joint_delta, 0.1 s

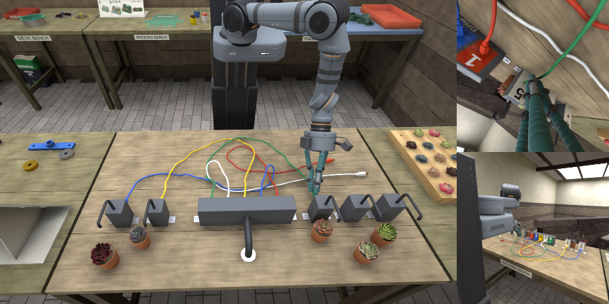R joints -1 -45 72 101 69 -38 90, 630 243 55, 60 -5 -80, -80 7 -60, 11. Torso joints 906. Base. Camera 1082 -66 719, -69 2 -72, 3 100 0

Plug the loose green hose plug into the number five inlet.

R504489501506501489515489 B500500500
